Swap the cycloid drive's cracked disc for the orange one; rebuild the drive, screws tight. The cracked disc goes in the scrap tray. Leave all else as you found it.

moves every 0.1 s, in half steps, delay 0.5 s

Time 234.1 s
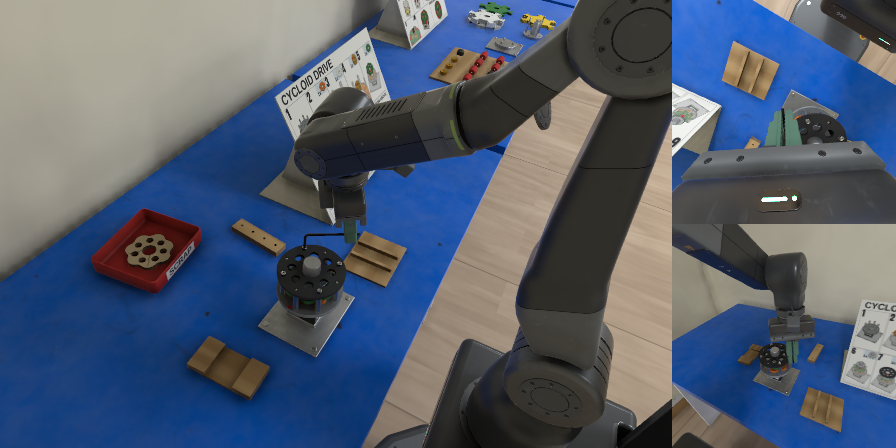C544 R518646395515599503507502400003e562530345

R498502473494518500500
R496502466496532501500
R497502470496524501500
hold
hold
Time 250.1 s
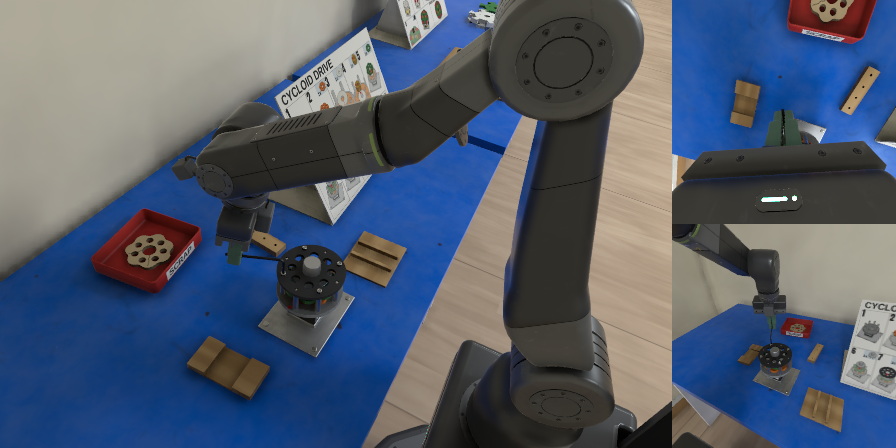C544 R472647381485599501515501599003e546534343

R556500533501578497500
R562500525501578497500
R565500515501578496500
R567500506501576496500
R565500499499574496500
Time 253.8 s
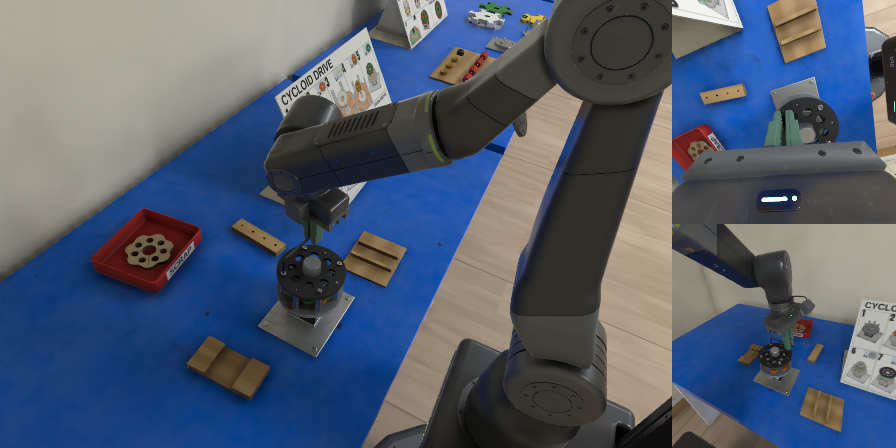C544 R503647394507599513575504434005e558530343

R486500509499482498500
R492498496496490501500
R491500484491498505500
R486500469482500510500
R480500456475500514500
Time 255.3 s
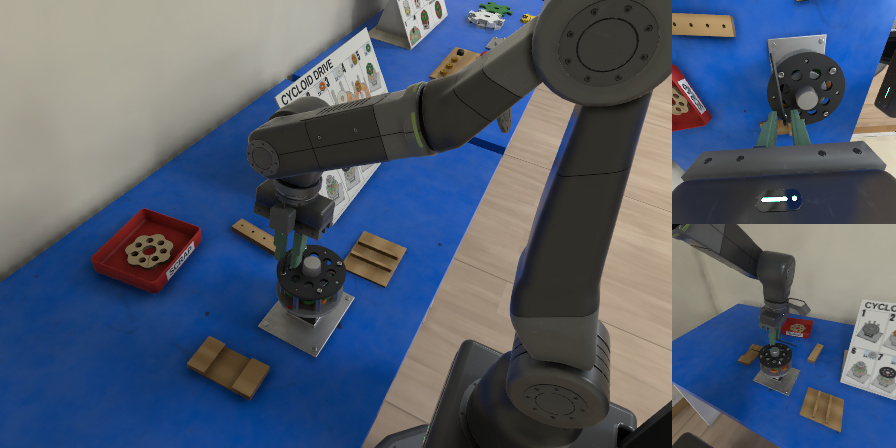C544 R492647381493599488589500454019e555531345

hold
hold
hold
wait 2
R499498498515496493500
R498496494527494487500
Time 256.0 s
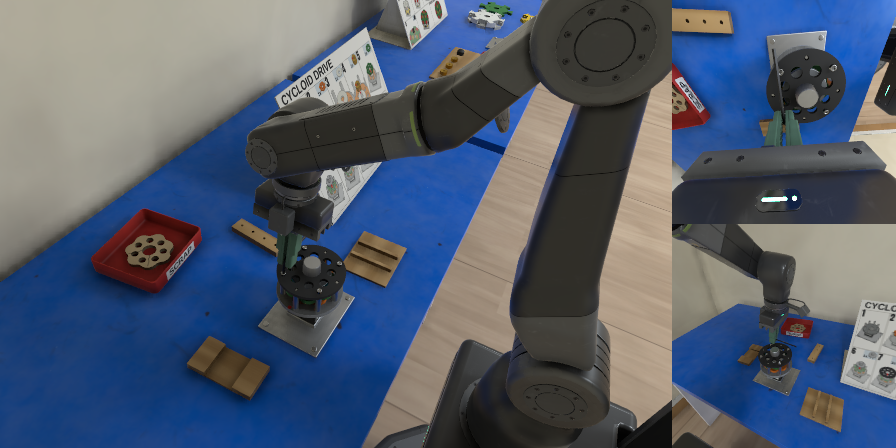C544 R492648380493599487589500454004e555531345

R499494496520496490500
R501490497
R502488499
R502488499501498502500
R501492497500492500500
R501494497500482500500
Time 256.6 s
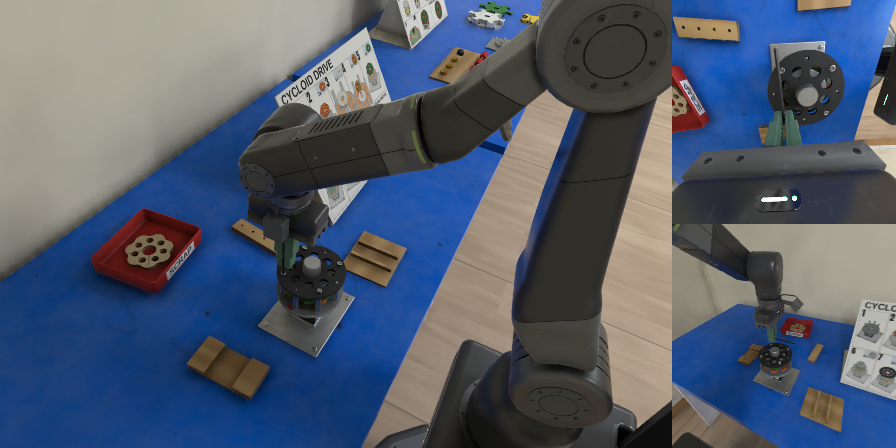C544 R492647380500600500590500457004e554531342

R504496499500462500500
R507498496500442500500
R508500493500422500500
R510500491500406500500
R512500490500400500500
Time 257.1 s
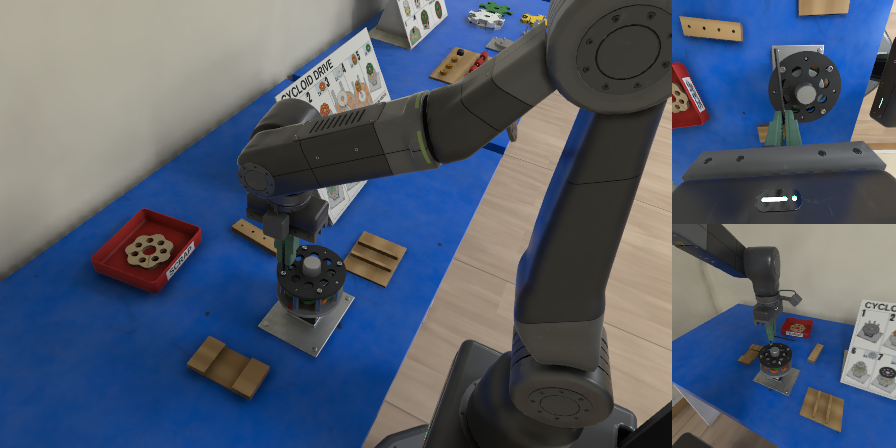C544 R492645380500600500592500461004e556531341

R512498490500400500500
R512498490500400500500
R511500488500400500500
R513500488500400500500
R513498488500398500500
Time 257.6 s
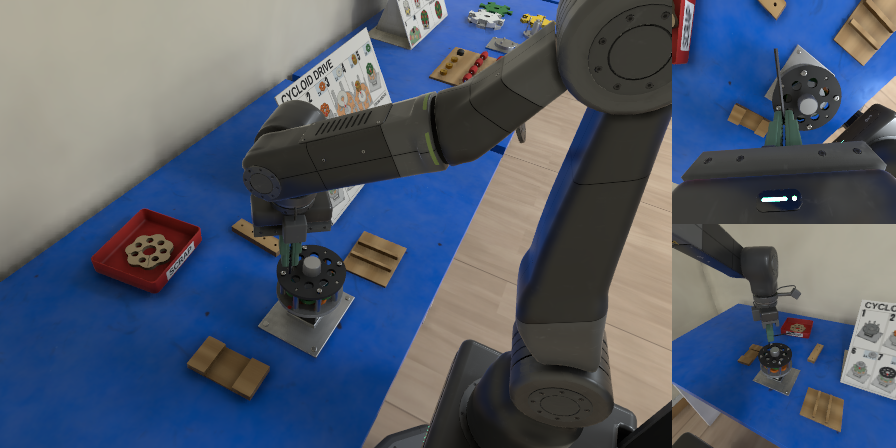C544 R494645378500600500596500530004e557530341

R515498487500398500500
R517500486500400500500
R517500486500400500500
R517498486500398500500
R519498486500398500500
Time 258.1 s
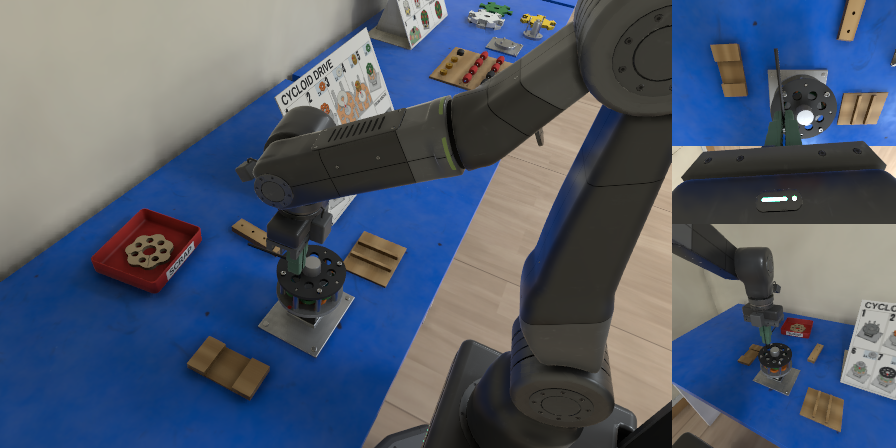C544 R497645375500600500530500595004e560529339

R519500488500400500500
R520500490500402500500
R518500492500406500500
R515498493500422500500
R511500495500442500500
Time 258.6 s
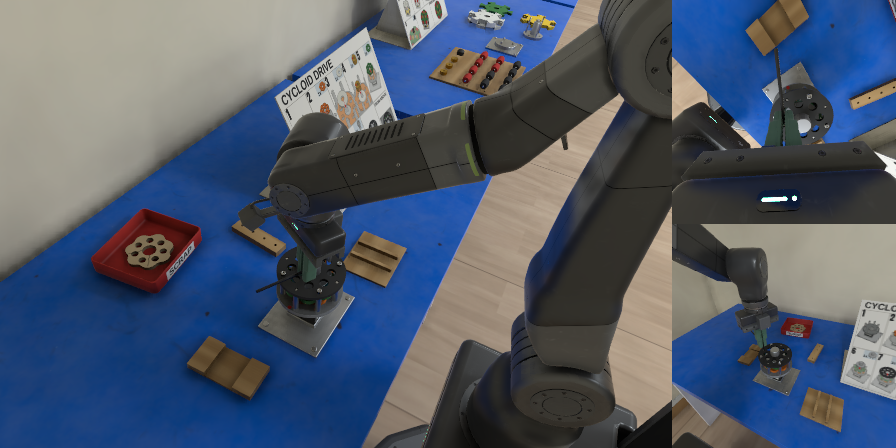C544 R501645371500600500438500578004e564528337

R508506498500466500500
R504510499500484500500
hold
hold
hold
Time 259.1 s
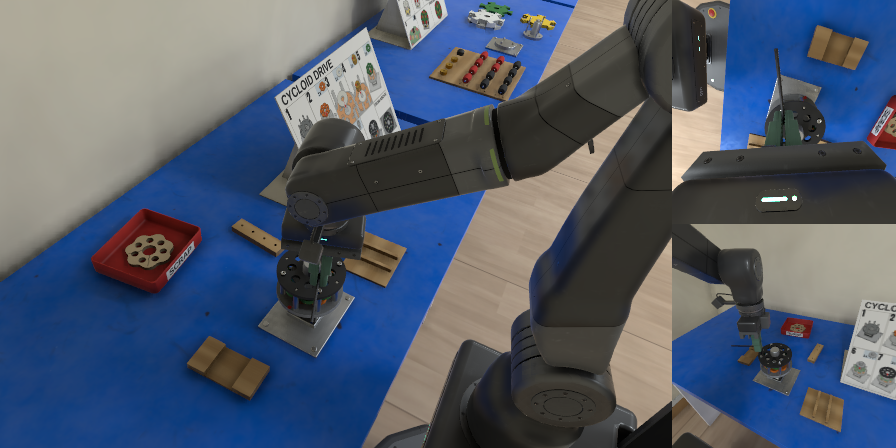C544 R506645369500600500400500506004e569528336

R502502499
hold
R500504500
hold
R499502498500510500500
R499502498501518502500
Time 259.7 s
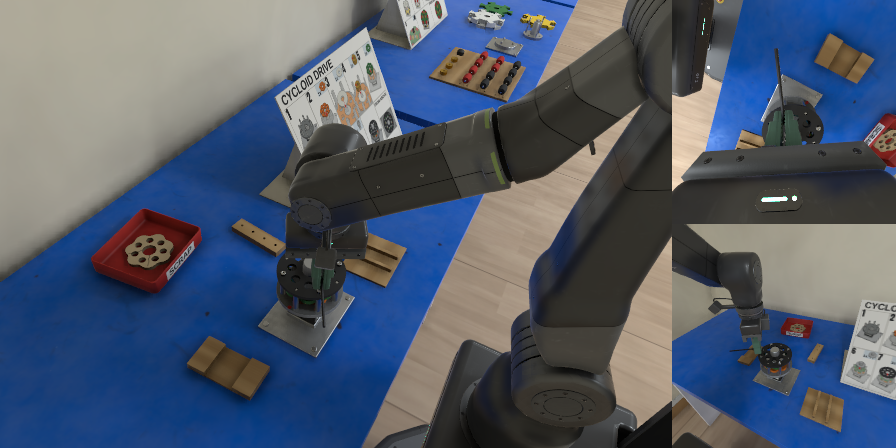C544 R506646369500600500400500494004e569528336

R501502497500504500500
R506502498500488500500
R504502501500498500500
R503502503499512498500
R501502504499502498500
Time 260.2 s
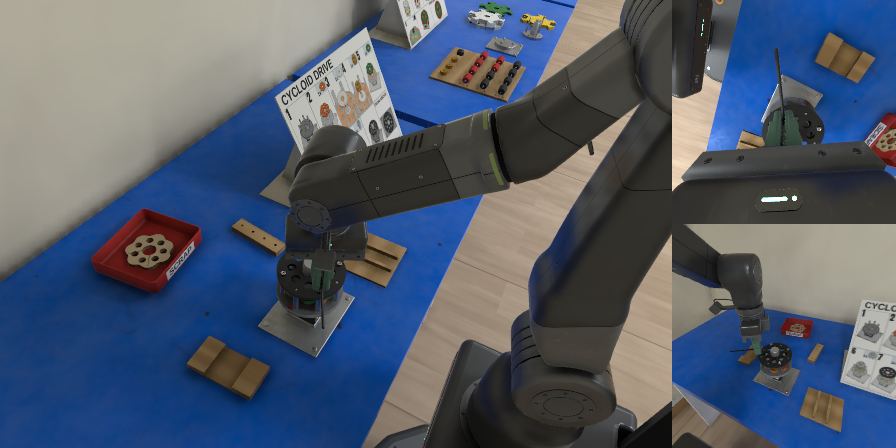C544 R506647369500600500400500497004e568528336

R499502503500488500500
R498502501500498500500
R497502499500512500500
R501502497500498500500
R504502499500474500500
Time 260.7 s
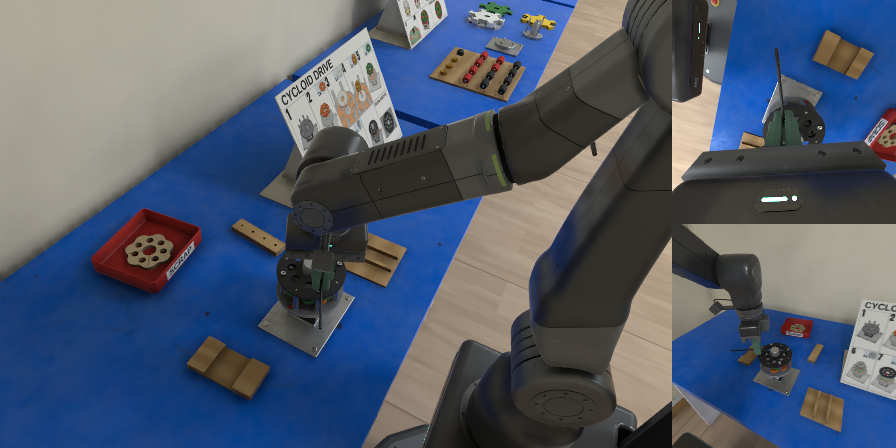C544 R506647369500600500400500501004e568528336

R506502498500464500500
R506502500500462500500
R505502503500462500500
R503502503499462498500
R503502501499462498500
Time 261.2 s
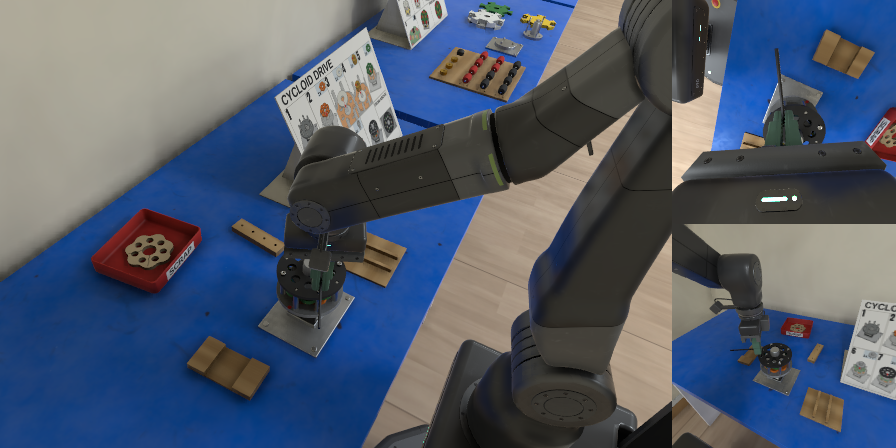C544 R506647369500600500400500499004e568528336

R503502501500464500500
R503500501500464500500
R503500501500462500500
R503500501500462500500
R503500501500462500500
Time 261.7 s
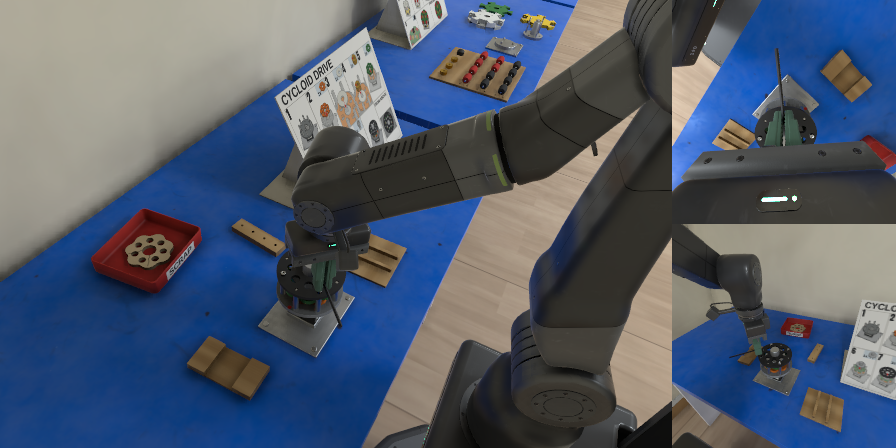C544 R507647369500600500407500464004e569528336

R503500501500464500500
R503500501500464500500
R503500501500464500500
R503500501500468500500
R502502499500490500500
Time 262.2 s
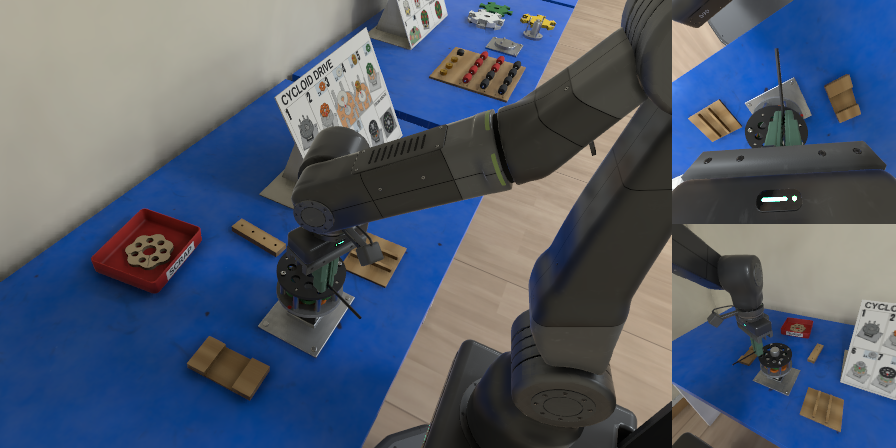C544 R507647369500600500425500433004e568528336

R500502500500512500500
R500502500500518500500
R500502500500516500500
hold
hold
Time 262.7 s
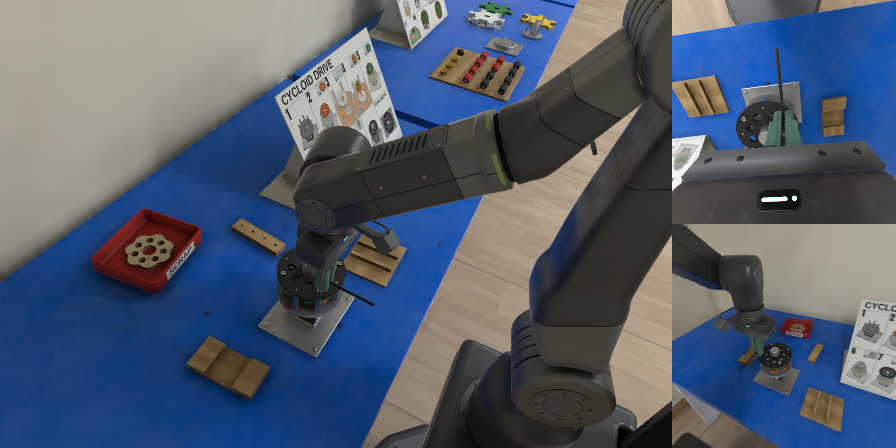C544 R508647370500600500452500412004e569528336

R502502499500502500500
hold
hold
R502502499500500500515
hold
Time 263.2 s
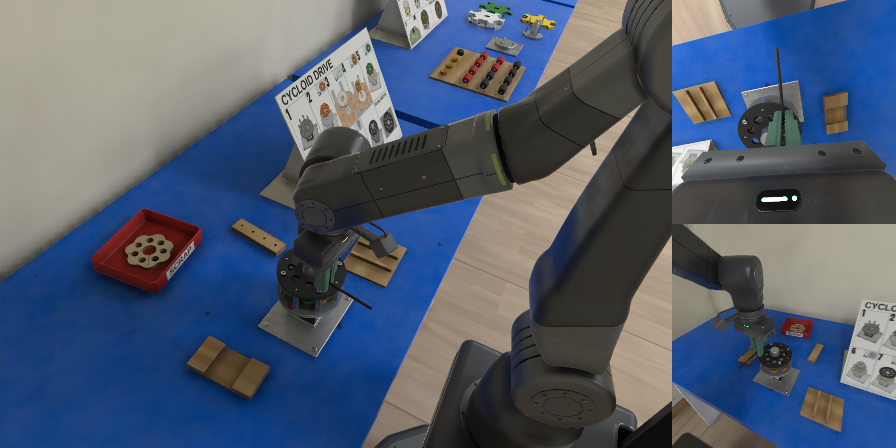C544 R507647369500600500443500418004e569528336

hold
hold
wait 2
R503498497501500502500
R510498493504500505500
R528496481506500506500
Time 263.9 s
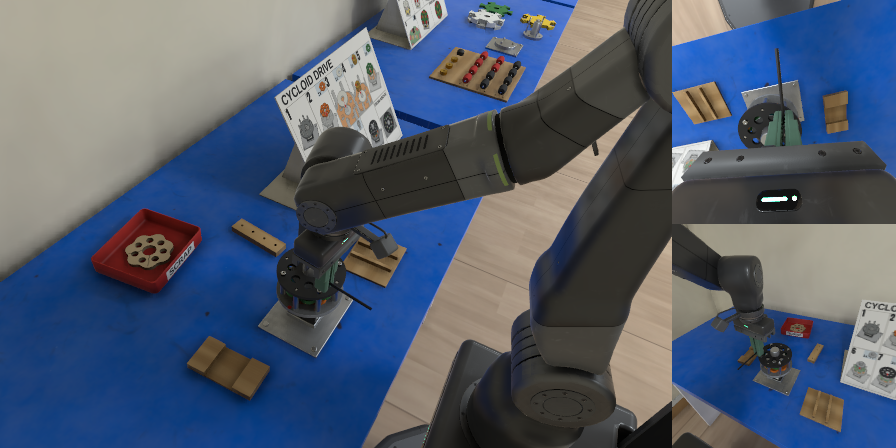C544 R508647369499600500442500418007e569528336

R548494466504500505500
R556496459500500500500
R555500462496500495500
R540508473494500494500
R521514485496500495500
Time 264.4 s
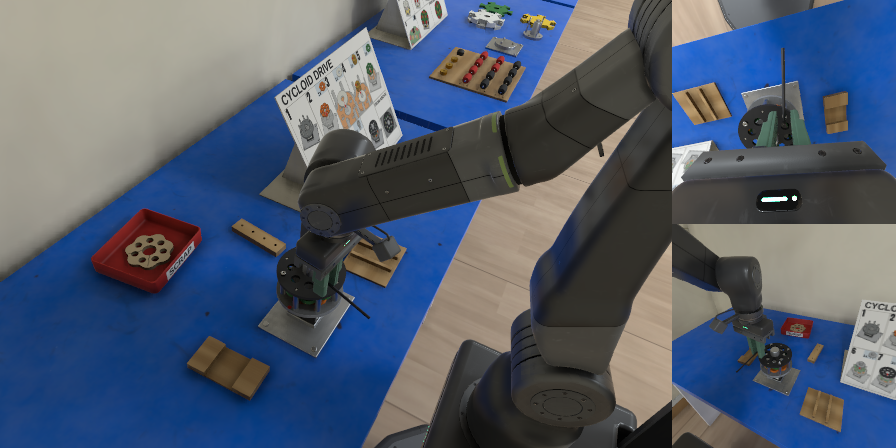C544 R508648369498600501442500418019e571527335

R508514493
hold
hold
R500500500500500500482
hold
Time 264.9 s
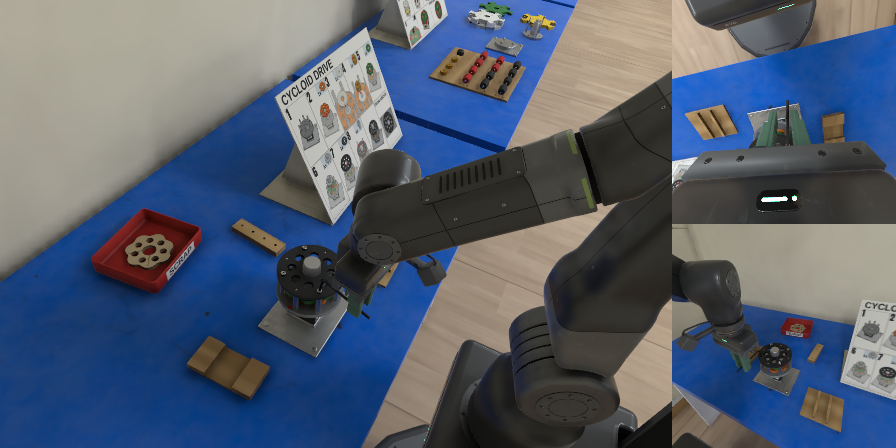C544 R522648360498600501442500418019e585526332

hold
hold
hold
hold
hold
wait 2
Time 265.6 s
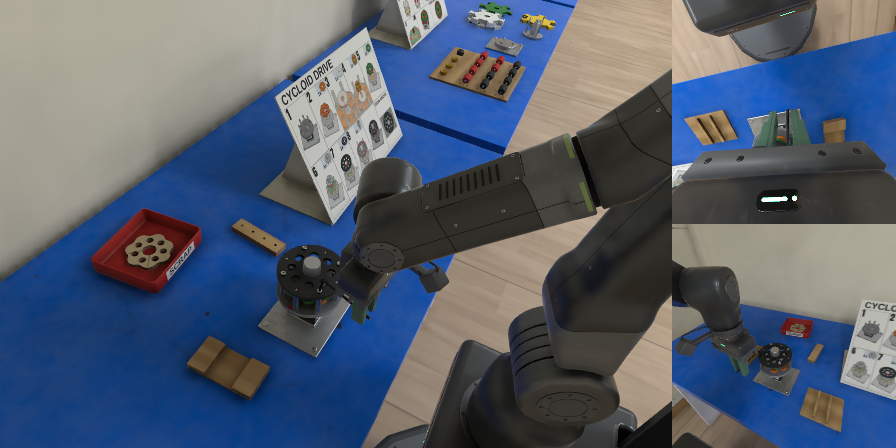C544 R523650359500600501442500418008e584526332

hold
R499500503
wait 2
R498496501494500494500
R497490503490500487500
R497488503489500485500
R496490501490502487500
R495494497493510492500
R491498490499520496500
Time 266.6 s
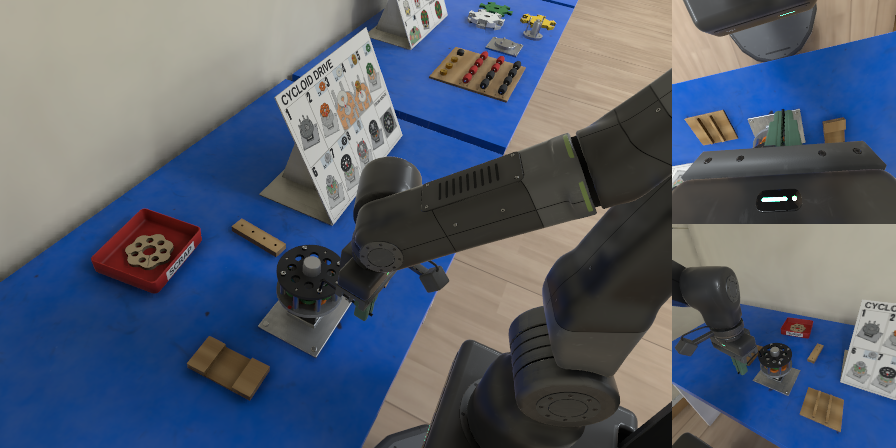C544 R523649359500600500442500418003e583526332

R481500481500540500500
R471502474500558500500
R461500475500568500500
R456500478498574501500
R451500484499574503500
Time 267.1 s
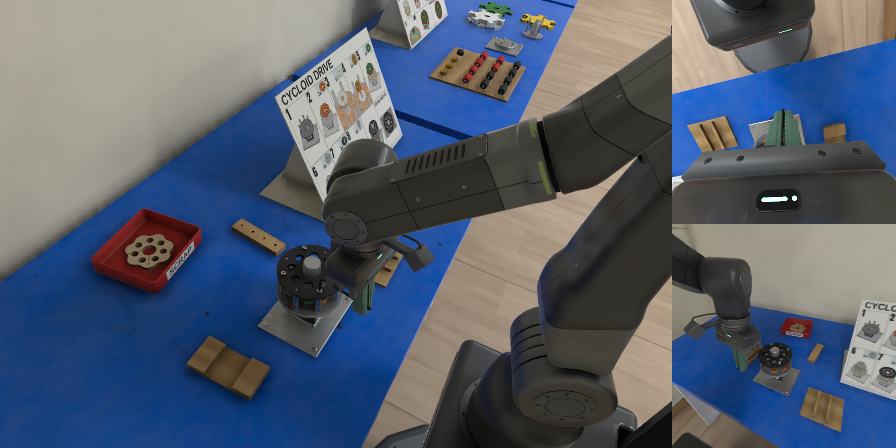C544 R522647359511599491440500420003e577527334

R449502491501574502500
R448502500500576500500
R447502506501576502500
R450502514501574502500
R452500521501574502500
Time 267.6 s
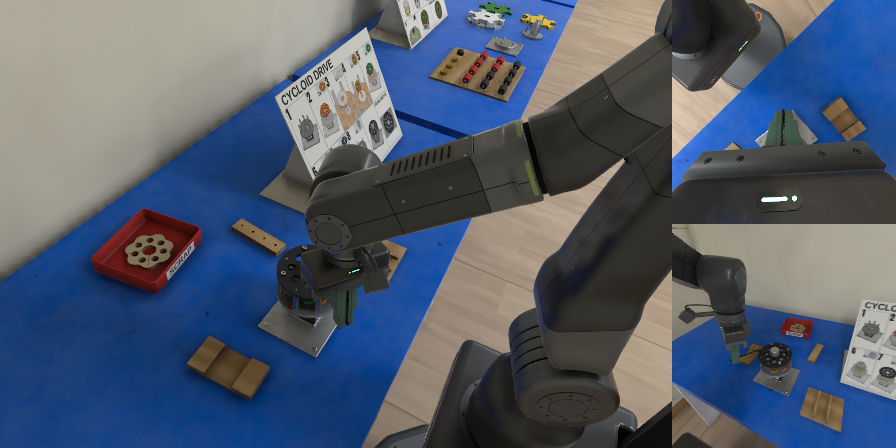C544 R514646352506599486407501463003e574527334

R455502529501576502500
R457502537501576502500
R463502541501576502500
R469502547501576502500
R476502551503576501500
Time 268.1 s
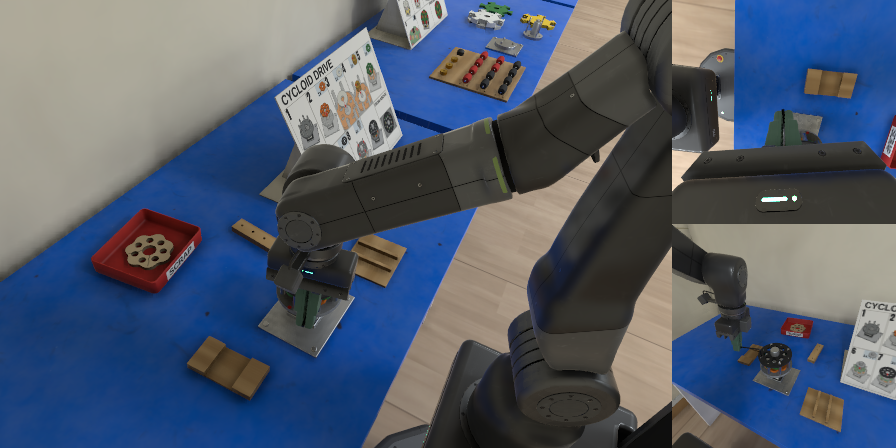C544 R500647352496599486405501532003e568528334

R483502553503576501500
R493500557503576501500
R500502559502576499500
R508502558502576499500
R516500558502576499500
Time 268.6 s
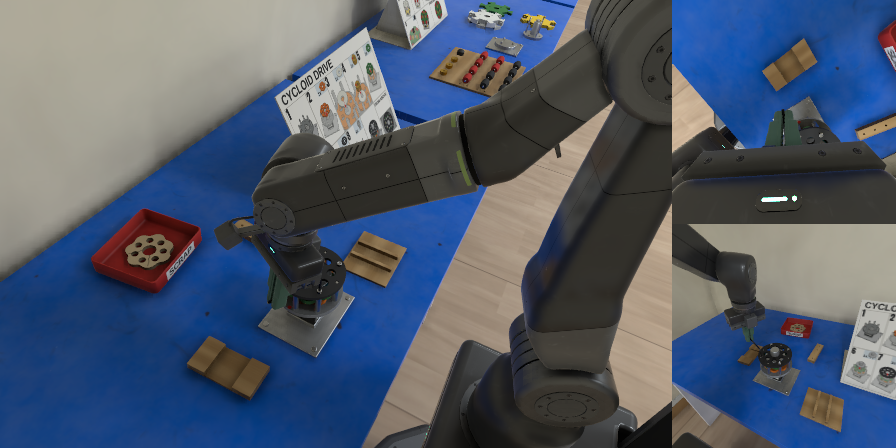C544 R489646361487599492450501587003e561529336

R526502555502576499500
R533502551502576499500
R540502546504578499500
R547502542504578499500
R553502536501578497500
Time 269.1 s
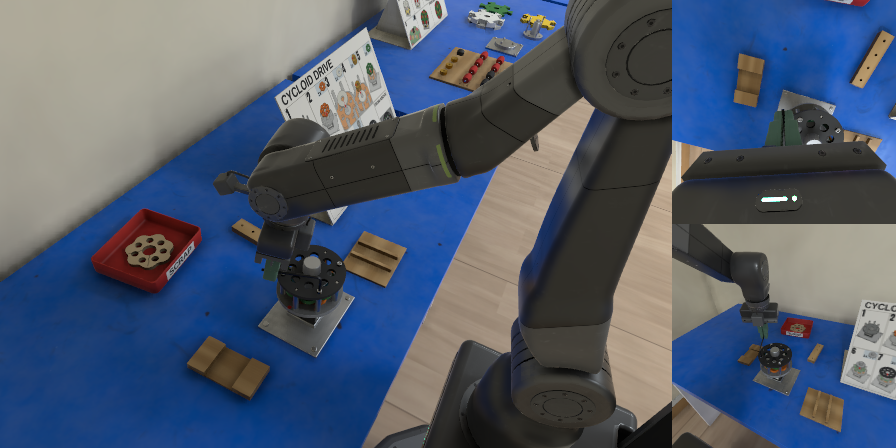C544 R487646374485599502519501598003e558530339

R557502528501578497500
R562502518501578497500
R564502511501578497500
R563502501501574496500
R560502496499568496500
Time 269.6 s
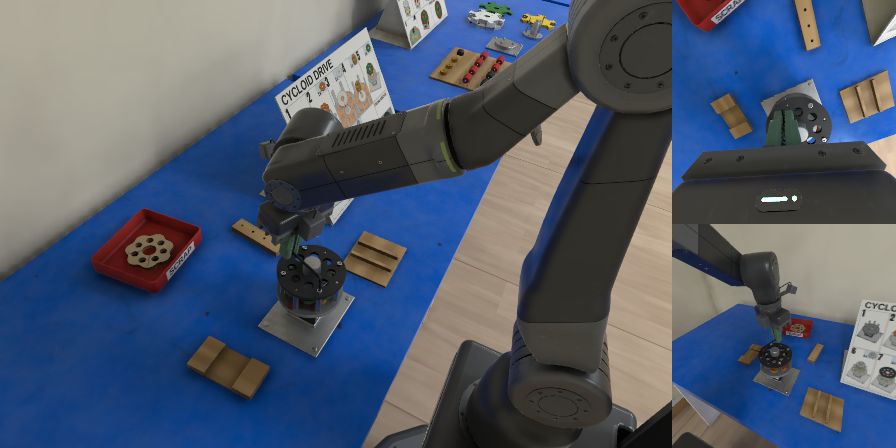C544 R494646386490599511579501562003e560530341

R550502491499552496500
R537502491498534494500
R525502492498518494500
hold
hold
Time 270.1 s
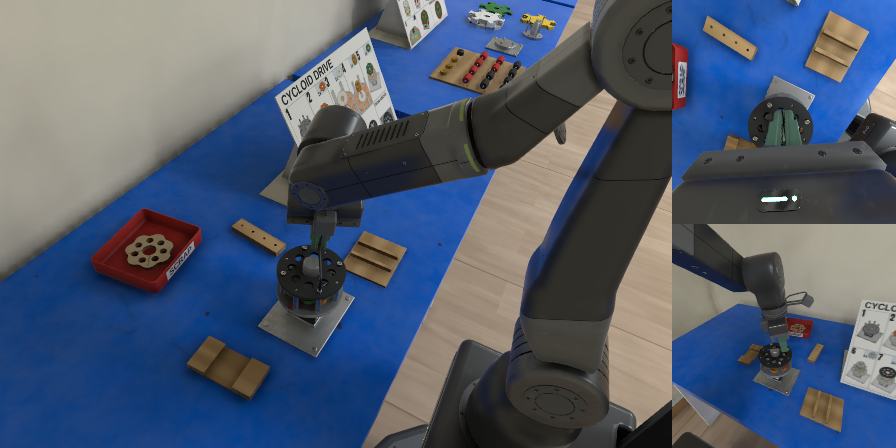C544 R506646390499599516600502497003e564529340

hold
R524502490497518497500
R532502488497530497500
R528502489497522497500
hold
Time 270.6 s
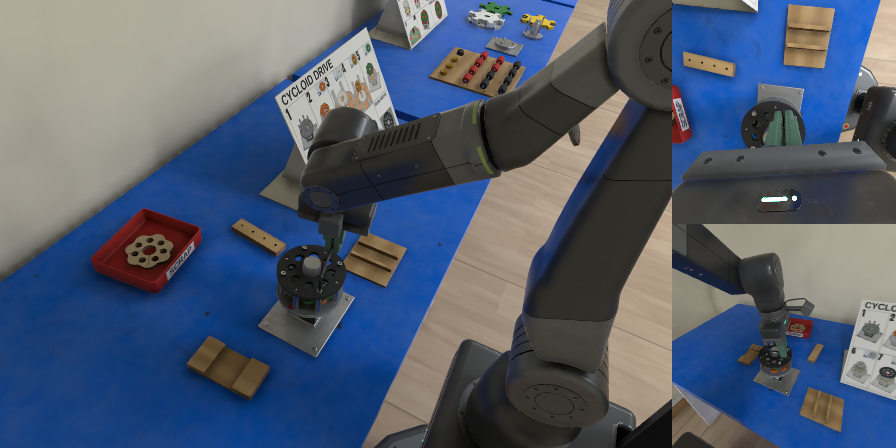C544 R511646390503599515596502472003e567528339

hold
hold
R523502487499518496500
R530502482499530496500
R527502485497524497500
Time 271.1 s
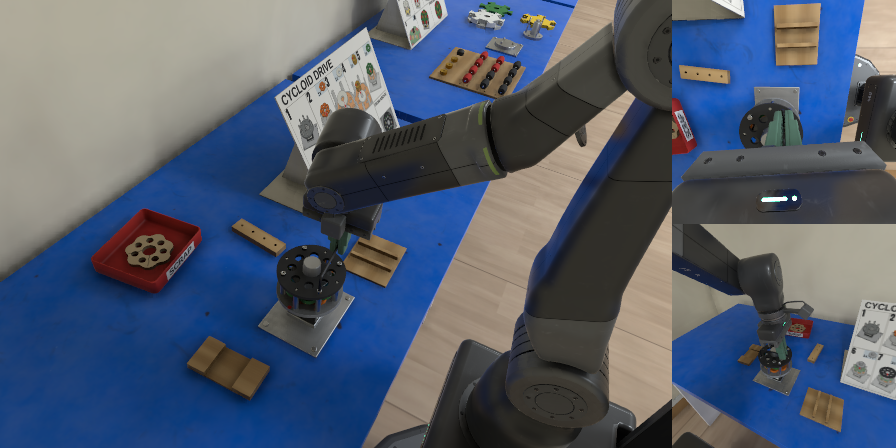C544 R513646389504599515592502461003e568528339

hold
hold
R522502485497518497500
R527502479497528497500
R524502482496522495500
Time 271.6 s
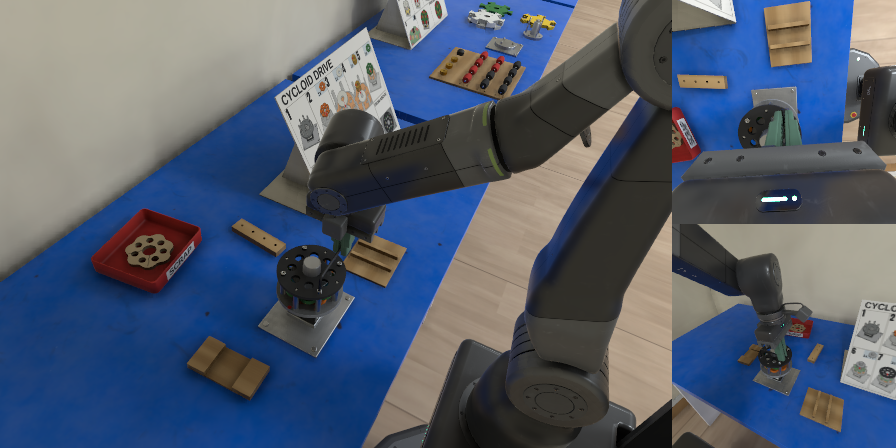C544 R515646388505599515587503451003e569528338

hold
R513502489497506497500
hold
R515502487497506497500
R520502483497516497500
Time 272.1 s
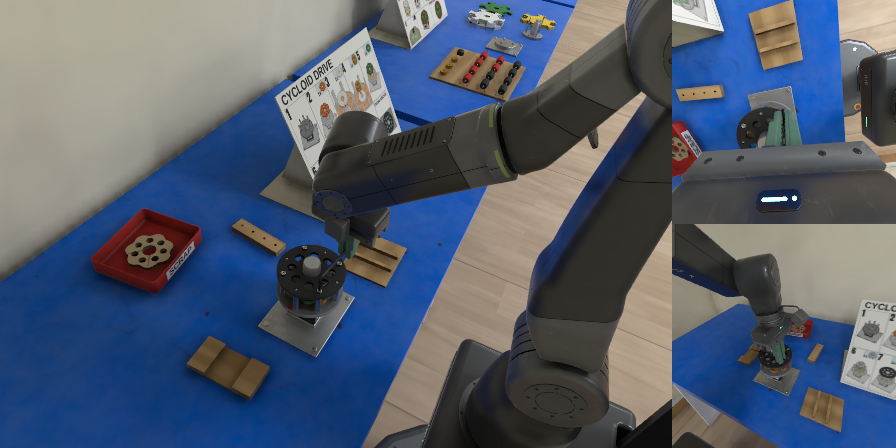C544 R517646387507599514581503441003e570528338

R524502478497528497500
R521502479497522497500
hold
hold
R517502480495518497500
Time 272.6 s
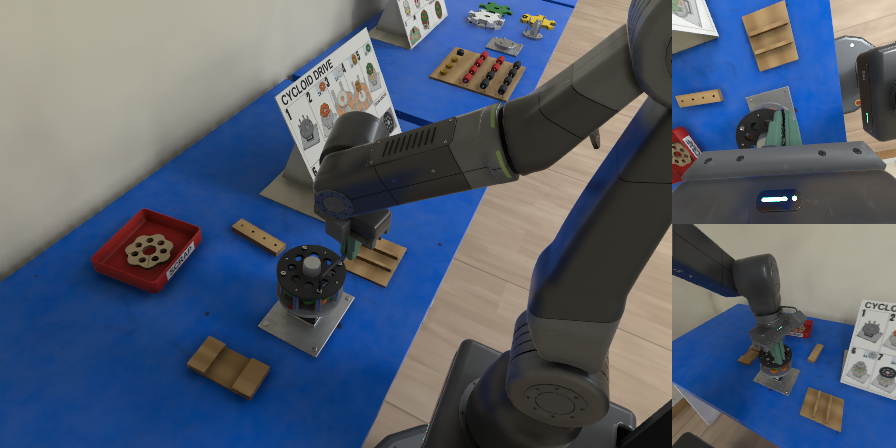C544 R518646386508599513578502438003e570528338

R521502474495528497500
R520502477497522497500
hold
hold
hold
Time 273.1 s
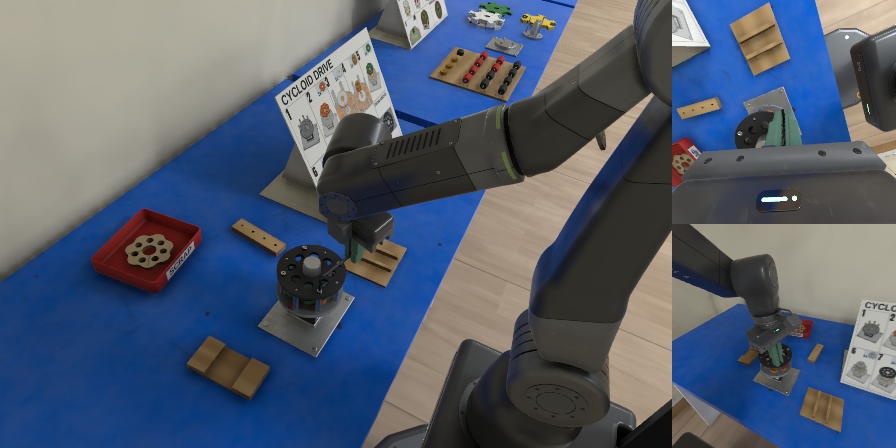C544 R520646385509599512571502429003e571527337

R514502479495518497500
R518502471495528497500
R515502474497522499500
hold
R510502484
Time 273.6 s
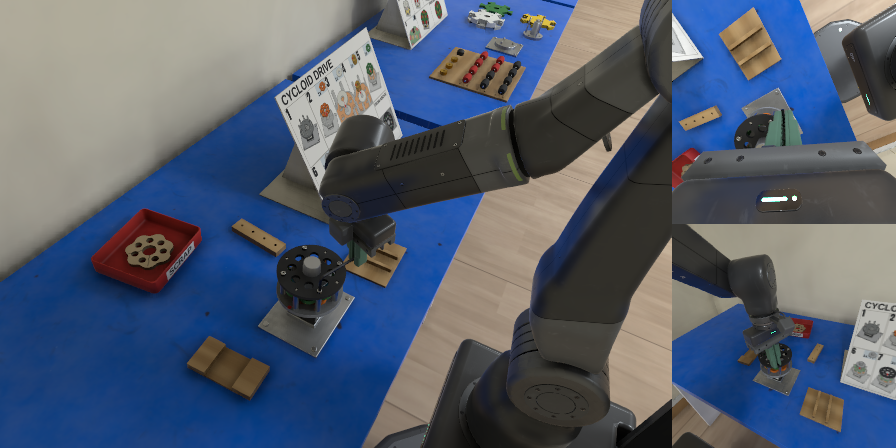C544 R521646383510599511562502422003e572527337

R508502485495504497500
hold
R510502484495506497500
R512502477496518499500
R516502470496528499500
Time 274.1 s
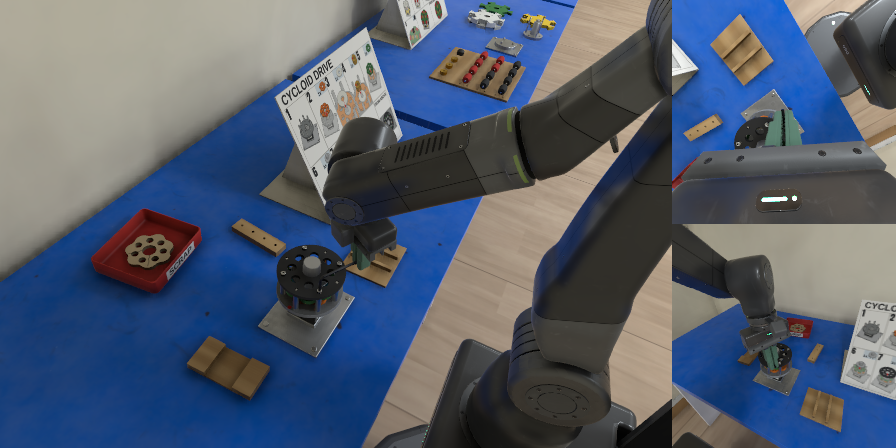C544 R523646381511599510552503415003e573527336

R513502473495522497500
hold
R507502483
hold
R507502483497506499500
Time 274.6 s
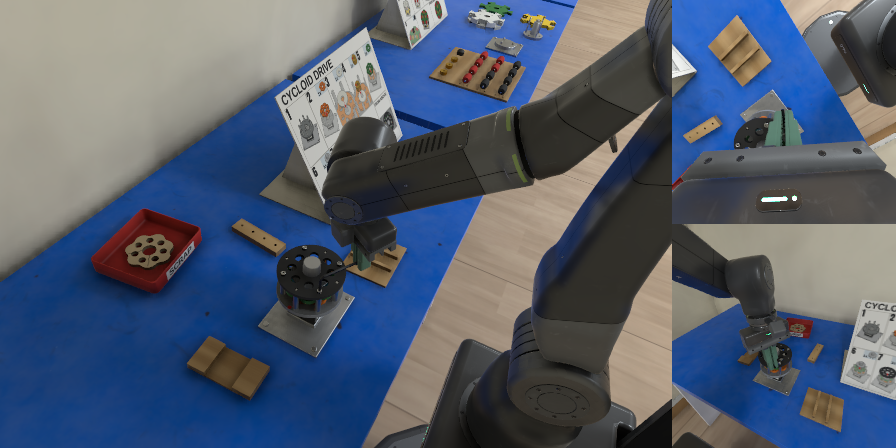C544 R523646381512599509548502413004e573527336

R509502476496518499500
R511502469496526499500
R508502472496520499500
hold
hold
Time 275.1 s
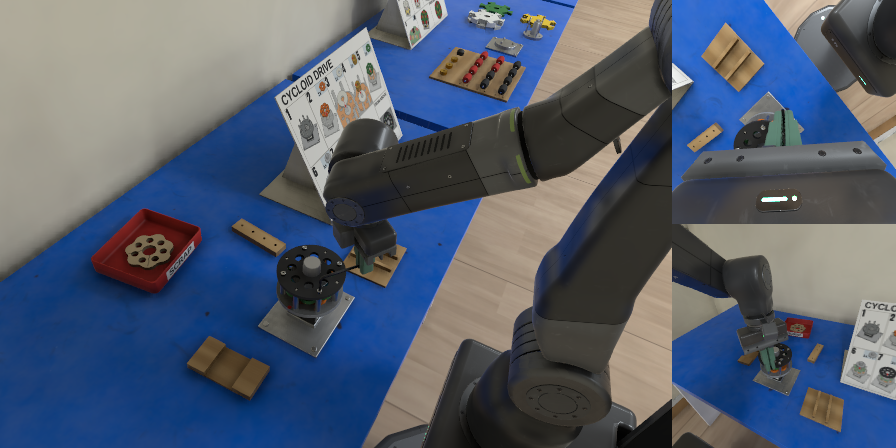C544 R524646379513599508541502409003e574527336

R508502472496516499500
R509502468496524499500
R509502468493518498500
hold
hold
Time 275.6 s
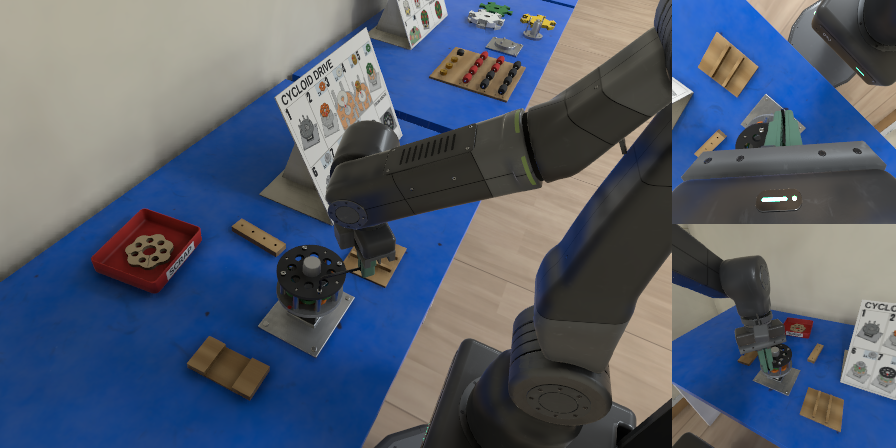C544 R524646377514599507531502405004e575527335

R505502477491498499513
R503502484491488499500
R499502498493478498500
R495500516496468499500
R494500523496472499500
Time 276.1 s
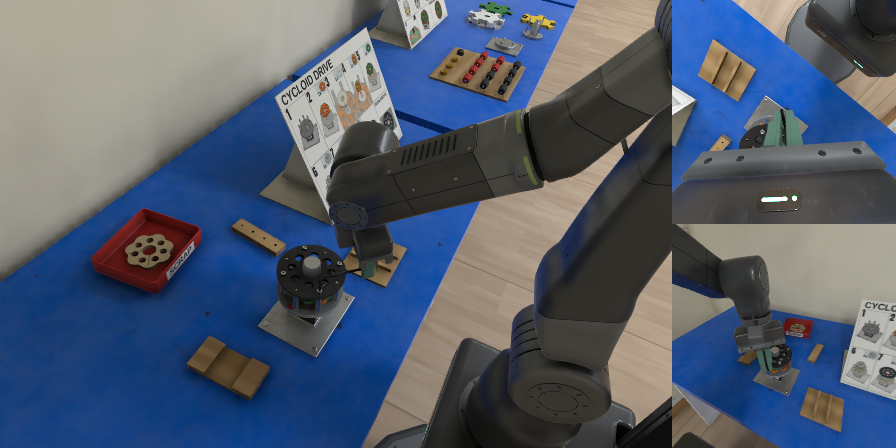C544 R525646377514599507522504403005e575527335

R495500518497480499500
R497500509500490500500
R498500501499496503500
R494502495496500508500
R489502491493500513500
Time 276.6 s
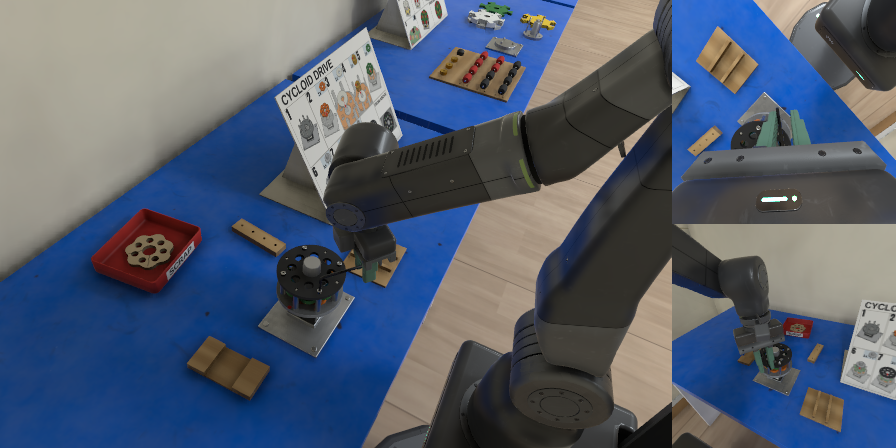C544 R524647377513599507540501408018e573527336

R486502490490500516500
R487502492491500518482
R492502496
R497500497
hold
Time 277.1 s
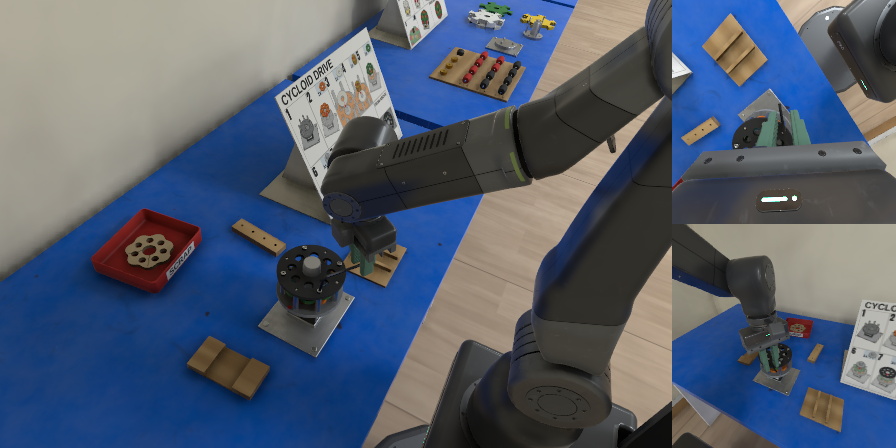C544 R522647380510599506548500412018e573527337

hold
hold
hold
hold
R497492499507502487500
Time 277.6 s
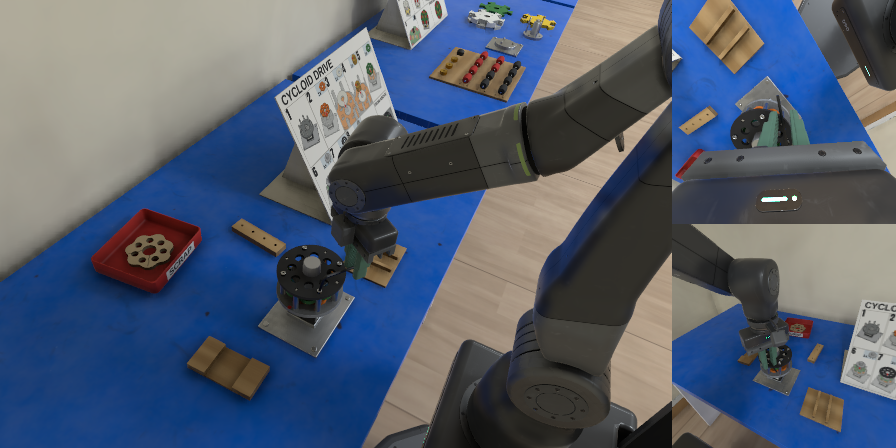C544 R520647378500600501548500412006e574527336

R495484497513502475500
R495486497511500480500
hold
R500496500
R500494500
R500492500
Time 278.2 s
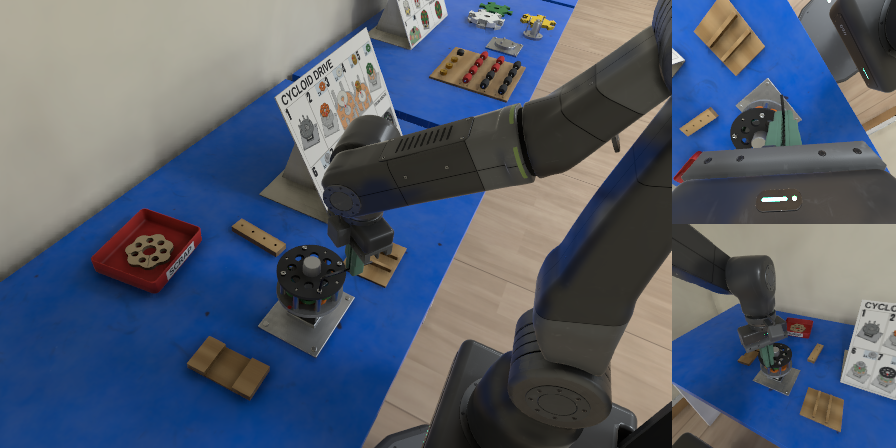C544 R519646378508600504548500412003e574527336

R502490499
R502488499
R502488499
R500486500
R500482500
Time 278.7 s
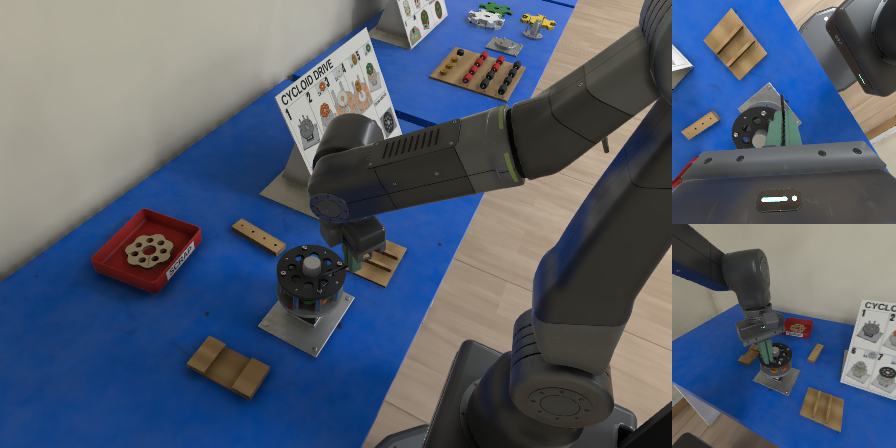C544 R519644378513599507548500412003e571527336

R494472495497494499500
R487466492495484497500
R476476484490468495500
R466490477486452490500
R458498473485446486500
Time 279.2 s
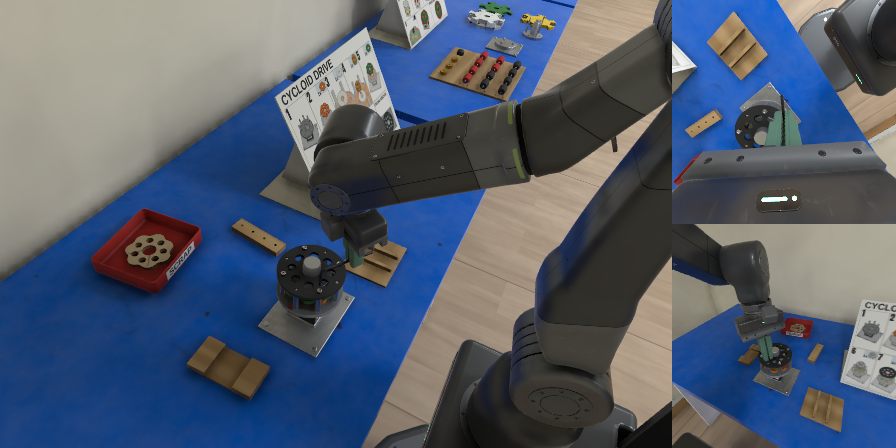C544 R519641378513599507548500412003e574527335

R456500474487444485500
R456500474489442485500
R457500476489442485500
R459500475490442482500
R459500477494442481500
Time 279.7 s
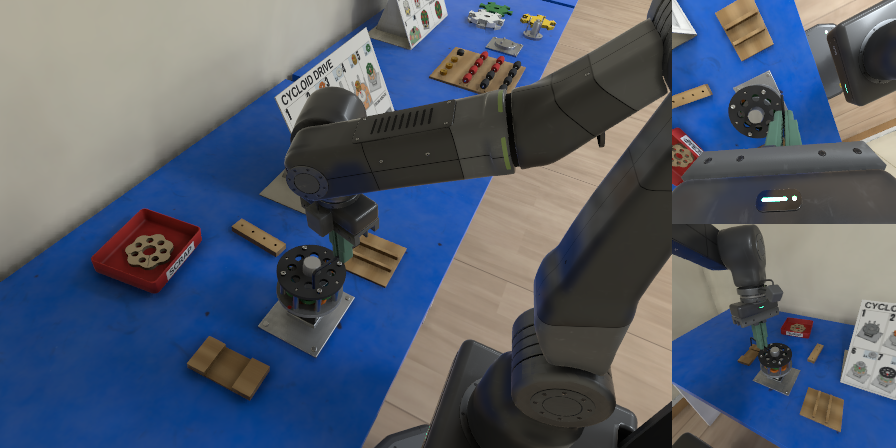C544 R513635373518598504571490430003e573527335

R457500478498442480500
R457500478500444479500
R456498480500444481500
R456498480503442482500
R456498480507442481500
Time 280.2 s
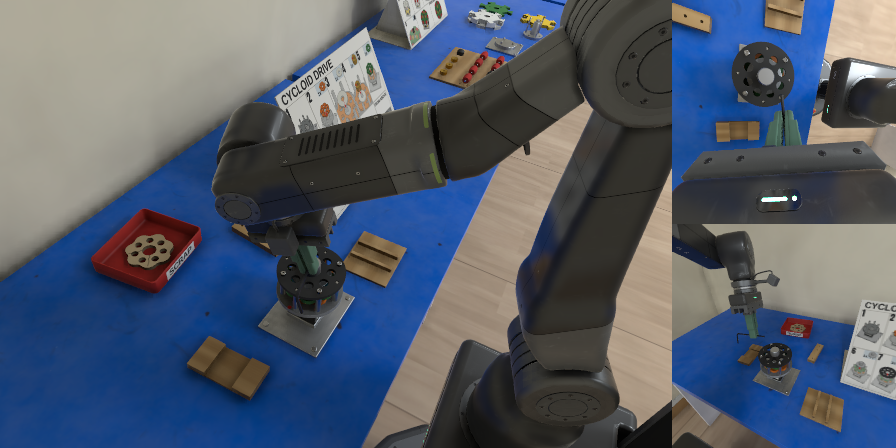C544 R500635366531595508594471480003e558530336

R454498481509442482500
R453498483510442484500
R453500483512442484500
R453510483514444485500
R453526483513446490500
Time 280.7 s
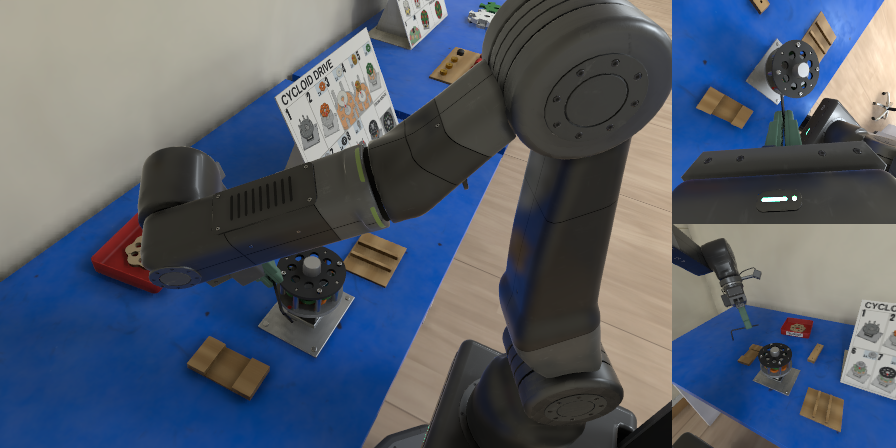C544 R488635360539587529583453530003e543534331

R460552487512454492500
R472576490509466495500
R486592494506482498500
R497598499503494501500
R501592502499498503500
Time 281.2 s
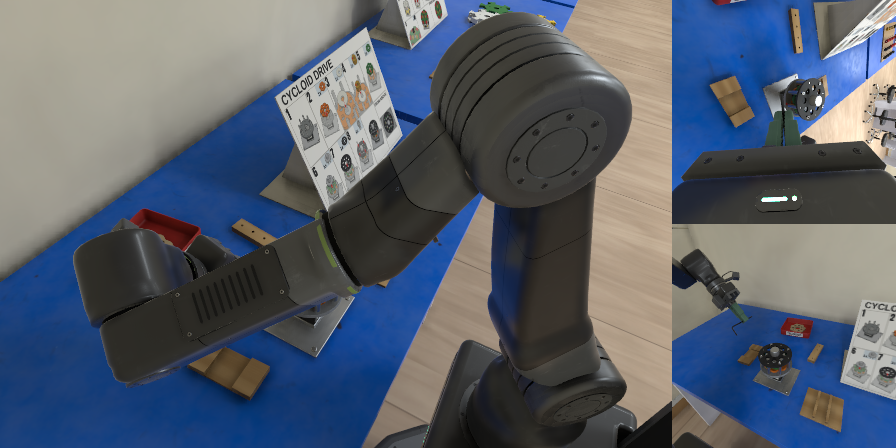C544 R474636355528577558548437561003e534539323

R503580501
R503556501
R504534501
R504514501
hold
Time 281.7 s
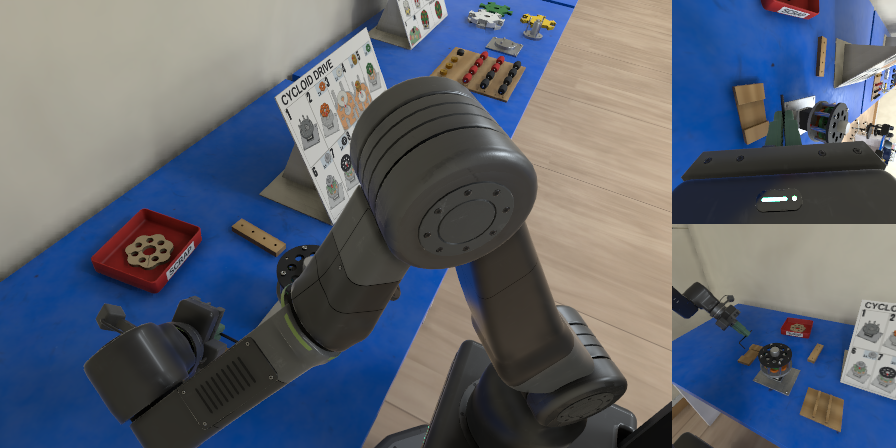C544 R468660353517572568532431565003e521548316

hold
hold
hold
hold
hold
